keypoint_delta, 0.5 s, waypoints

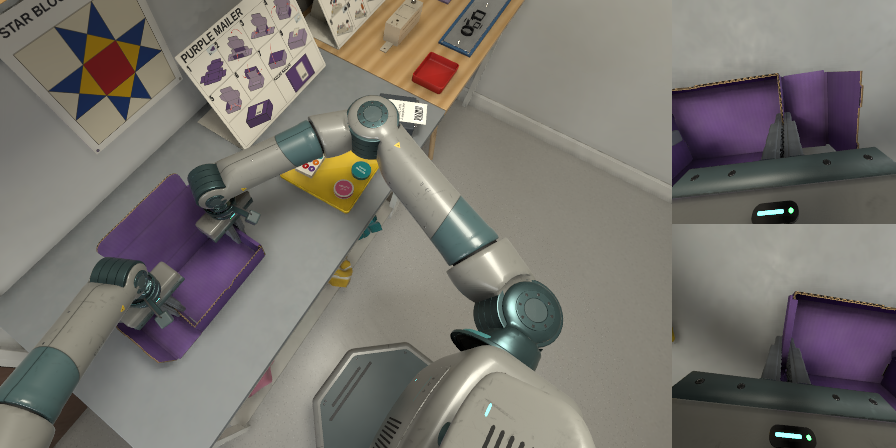R -240 884 361, -1 100 0, -57 0 -82, 9. L -362 878 171, 0 100 0, -57 0 -82, 2. Base. Camera 911, 1 91 41, 100 -1 0

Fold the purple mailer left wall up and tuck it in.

R499504501497500491507500505 L500526500503500504497500496 B500500500
